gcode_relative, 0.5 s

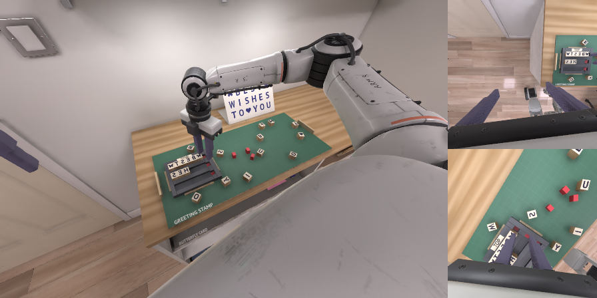R 473 -198 72, 0 0 -100, -95 -31 -1, 36. L 440 199 297, 0 0 -100, 0 -100 0, 128. Base. Camera 135 -46 492, 55 -39 -74, -58 -82 0

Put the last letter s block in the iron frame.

T1 G91 G1 X4.7 Y-65.9 Z-17.8 A0.0 B0.4 C21.2 S36.2
